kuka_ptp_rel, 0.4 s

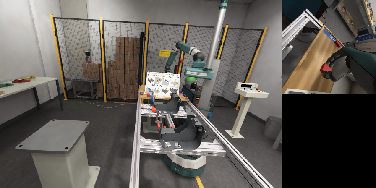R joints 31 61 93 47 130, 451 -218 92, 30 36 -88, -91 -16 -37, 23, tips 14 27 124, 21 64 126, 4 65 125. Torso joints 937. Base. Camera -134 1434 517, 50 -80 -34, -84 -54 5

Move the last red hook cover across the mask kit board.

PTP_REL {A1 2.03, A2 1.23, A3 -0.18, A4 7.87, A5 21.37}
GRIP(8.2)
